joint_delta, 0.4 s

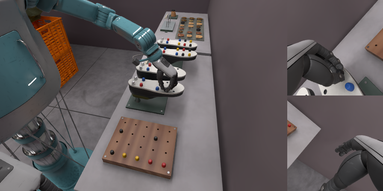R joints 29 34 -29 137 24 -107 46, 407 -196 240, 0 0 -100, 100 0 0, 96, tips 15 -12 123, 21 106 124, 4 106 125. L joints 40 54 -48 97 41 -56 36, 525 326 124, 0 0 -100, -100 5 0, 7, tips 15 -34 125, 25 -56 126, 7 -57 125. Torso joints 401. Base. Camera 627 -218 586, -26 68 -68, 94 34 -1

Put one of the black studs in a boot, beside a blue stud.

R501500500499500500500500 L496496499493496507499493t502491498i499505498m500504498 B500500500
